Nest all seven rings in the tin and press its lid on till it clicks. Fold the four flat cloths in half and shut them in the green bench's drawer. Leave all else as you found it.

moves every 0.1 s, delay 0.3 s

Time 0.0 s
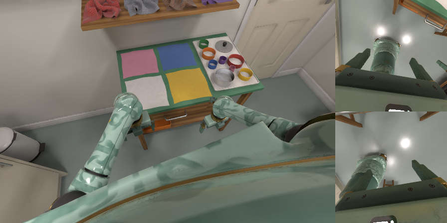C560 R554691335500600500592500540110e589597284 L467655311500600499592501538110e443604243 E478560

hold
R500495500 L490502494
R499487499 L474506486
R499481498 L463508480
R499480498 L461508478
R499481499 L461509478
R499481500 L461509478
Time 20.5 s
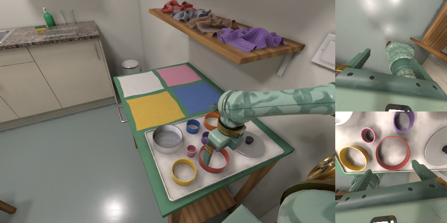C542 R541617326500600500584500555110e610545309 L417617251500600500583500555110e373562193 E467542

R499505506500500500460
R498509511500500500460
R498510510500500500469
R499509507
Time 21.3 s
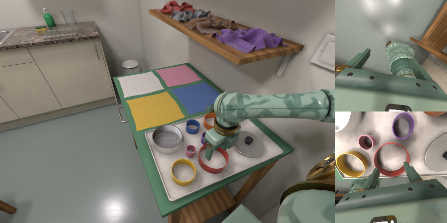C542 R540622330500600500584500555068e608551310 L417617251500600500583500555110e373562194 E467542

R500514500
R500513500
R500513500
R500512499
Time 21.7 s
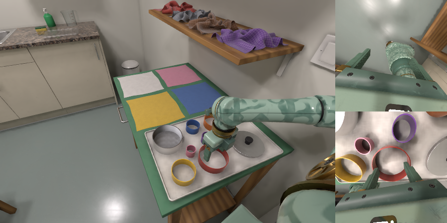C542 R540627332500600500584500555068e607555310 L417617251500600500583500555110e373562194 E467542

R500508499
hold
hold
hold
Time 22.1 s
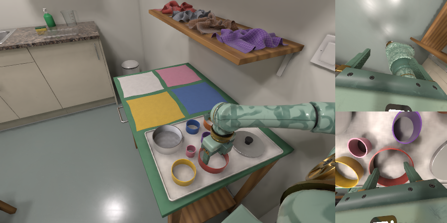C542 R540632331500600500584500555068e607559309 L417617251500600500583500555110e373562193 E467542

hold
R500499500500500500508
hold
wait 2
R501500500500500500508
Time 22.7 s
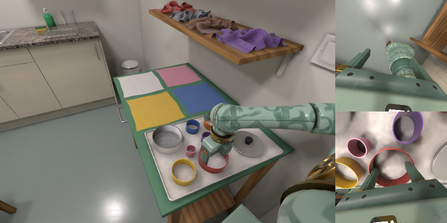C542 R540632332500600500584500555076e607559309 L417617251500600500583500555110e373562194 E467542

hold
R500500499500500500508
hold
hold
hold
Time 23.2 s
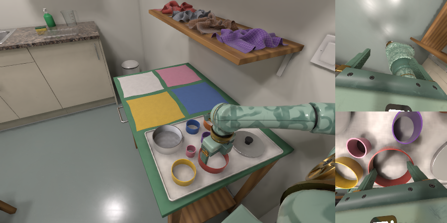C542 R540632332500600500584500555084e607559309 L417617251500600500583500555110e373562194 E467542

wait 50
R500494500
R500487500
R499478501
R496472501
